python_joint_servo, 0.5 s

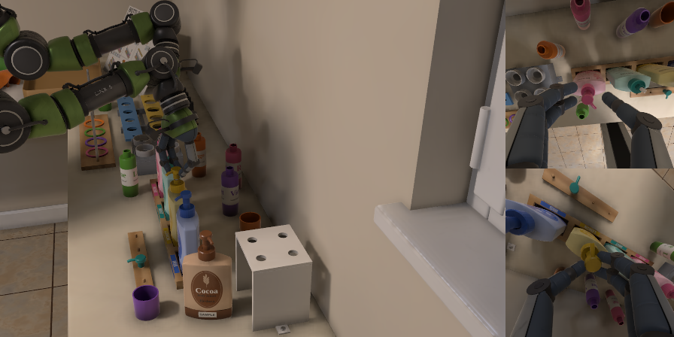R joints -22 23 80 -33 -94 -107, 595 -65 195, -5 9 -99, -55 83 11, 11, tips 0 -12 143, 12 19 147, -12 12 145. L joints 2 27 80 42 -110 89, 620 165 241, 4 -1 -100, -21 -98 0, 35, tips 0 27 145, 12 -26 146, -12 -26 147. Torso joints 836. Base. Camera 431 -1274 812, 24 86 -45, 96 -27 0
right.servo_j([-0.380, 0.396, 1.399, -0.577, -1.635, -1.863])
right.gripper.move(0.011)
right.move_thumb(0.000, -0.012, 0.143)
right.move_index(0.012, 0.019, 0.147)
right.move_middle(-0.012, 0.012, 0.145)
left.servo_j([0.027, 0.472, 1.397, 0.735, -1.918, 1.559])
left.gripper.move(0.035)
left.move_thumb(0.000, 0.027, 0.145)
left.move_index(0.012, -0.026, 0.146)
left.move_middle(-0.012, -0.026, 0.147)
torso.move(0.836)
base.move(0.000, 0.000, 0.000)

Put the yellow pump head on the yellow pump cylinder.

right.servo_j([-0.381, 0.393, 1.400, -0.579, -1.634, -1.860])
right.gripper.move(0.000)
right.move_thumb(0.000, 0.011, 0.131)
right.move_index(0.012, -0.007, 0.136)
right.move_middle(-0.012, -0.006, 0.137)
left.move_thumb(0.000, 0.026, 0.145)
